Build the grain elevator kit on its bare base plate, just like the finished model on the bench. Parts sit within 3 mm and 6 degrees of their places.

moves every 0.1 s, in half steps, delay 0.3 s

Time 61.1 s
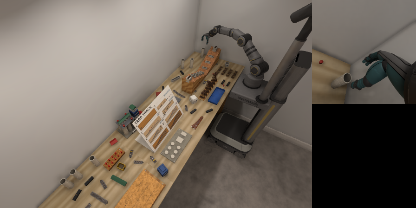C549 R612728658494599511451488586057t513505605i518574606m503575605e666676563

Rt500506500i500497500m500498500
Rt500502500i500499500m500498500
Rt500502500i500497500m500499500
Rt500505500i500495500m500497500
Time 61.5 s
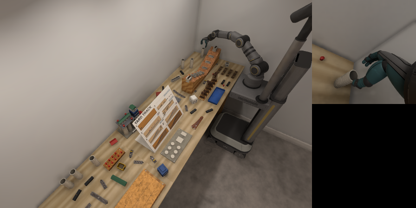C549 R612734659494599511452488587051t513509605i518572605m503573605e666678564

Rt500501500i500499500m500499500
R500506500t500499500m500498500
R500518500i500501500
R500536500
R498552501498498501500
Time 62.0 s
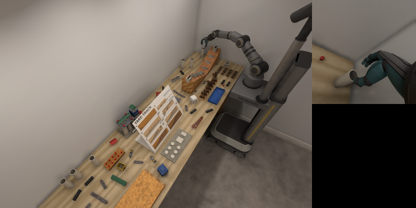C549 R612734659494599511452488587047t513511605i518570605m504571605e666678564

R499558498t500505500i500495500m500495500
R500552500t500505500
R499536498i500495500m500495500
R500518500t500504500i500495500m500495500
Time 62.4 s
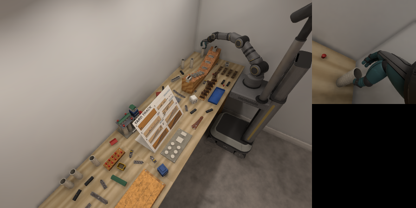C549 R612742659494599510451488586047t513510605i518569605m504569605e665680566

Rt500504500i500495500m500495500
Rt500504500i500495500m500495500
Rt500504500i500495500m500495500
Rt499500500i500495500m500495500
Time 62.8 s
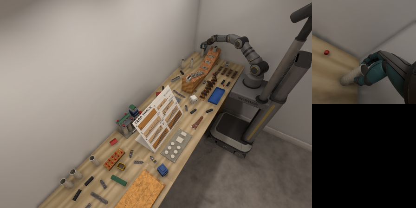C549 R611747659494599510451488586034t513515605i518562605m504563605e665682566

Rt500503499i500499499m500499499
Rt500508498i500497499m500499499
R500488500t501513498i500496499m500498499
R500470500t501512498i500494499
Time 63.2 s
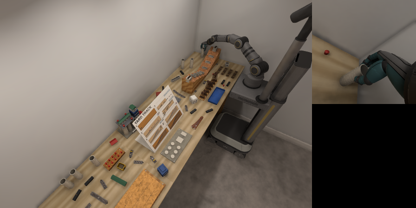C549 R612747659494599510451488586031t513515605i518559605m504559606e665682566

R497438493i500493499m500496499
R492404478500498500500m500495499
R481392445500494500500
R467404408500488500500
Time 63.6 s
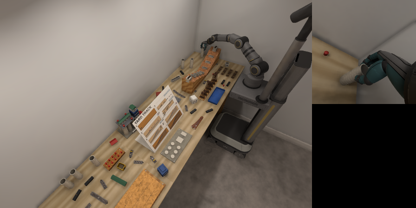C549 R611743659494599510451488586029t513518604i518559605m503561605e665680566

R458424377500484500500
R452436362500482500500
R452438360500482500500
R451440358500482500500
